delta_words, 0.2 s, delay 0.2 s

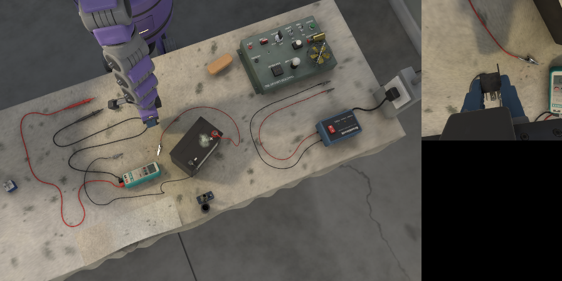R -140 1232 395, 3 99 -14, 38 -14 -92, 27. Camera 1303, 4 97 26, 100 -4 0

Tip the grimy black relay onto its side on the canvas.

R right 16 down 3 away 39 tipaway 11 ccw 7 tipright 13 close 26
